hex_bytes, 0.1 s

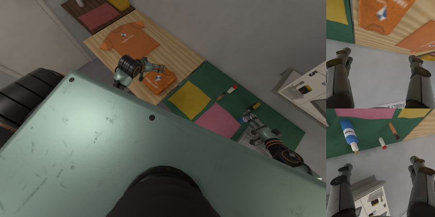R 508 585 132, 17 54 83, -84 -36 40, 126, tips 0 -75 146, 12 74 147, -12 74 147. L -66 541 457, 31 71 64, -90 0 43, 126, tips 0 75 145, 12 -74 147, -12 -74 147. Base. Camera 817, 0 95 31, 100 0 0

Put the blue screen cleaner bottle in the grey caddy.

82F7A57DF8887AB80D000800800800800800800800800800800800800800800800000800800800800800800800800800800800800
